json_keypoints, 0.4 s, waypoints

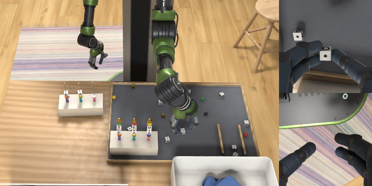R 73 -199 505, 0 -1 -100, 100 0 0, 27, tips 0 -23 145, 12 22 147, -12 22 147. L 431 602 899, 0 1 -100, -69 72 0, 10, tips 0 15 145, 12 -13 147, -12 -12 146. Base. Camera 1283 1043 2102, -54 -42 -73, -63 78 2
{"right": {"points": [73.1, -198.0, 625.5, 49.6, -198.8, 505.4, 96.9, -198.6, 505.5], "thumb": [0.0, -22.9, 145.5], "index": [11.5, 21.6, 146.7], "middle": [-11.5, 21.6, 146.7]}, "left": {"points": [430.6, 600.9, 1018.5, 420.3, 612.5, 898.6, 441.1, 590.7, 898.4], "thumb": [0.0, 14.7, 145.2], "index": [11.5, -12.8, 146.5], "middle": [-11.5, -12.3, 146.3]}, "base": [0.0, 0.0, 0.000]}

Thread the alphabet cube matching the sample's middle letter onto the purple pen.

{"right": {"points": [73.1, -197.6, 625.5, 49.7, -198.4, 505.5, 96.9, -198.3, 505.6], "thumb": [0.0, -23.1, 145.6], "index": [11.5, 21.2, 147.1], "middle": [-11.5, 21.2, 147.1]}, "left": {"points": [467.0, 504.3, 1046.0, 462.7, 512.8, 925.9, 471.5, 494.8, 926.0], "thumb": [0.0, 6.3, 142.1], "index": [11.5, -6.8, 144.3], "middle": [-11.5, -6.2, 144.0]}, "base": [-0.1, -0.1, 0.000]}
